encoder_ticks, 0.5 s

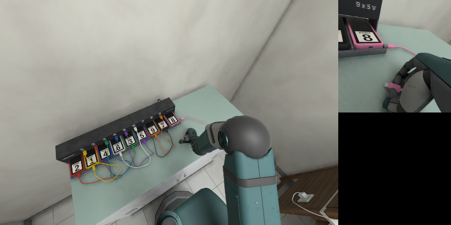R joints -66 48 122 -32 33, 245 486 -5, -23 28 -93, 77 64 1, 4, tips 19 33 105, 19 60 107, 6 44 64. Torso joints 863. Base. Head 60 55. Camera -24 235 784, 29 50 -82, 87 -50 0
1301,2596,3433,1681,2422,4,19,33,105,19,60,107,6,44,64,863,0,0,2048,2730,2673

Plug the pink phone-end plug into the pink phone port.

1305,2672,3476,1426,2697,4,19,32,106,19,60,108,6,44,64,863,0,0,2048,2729,2673
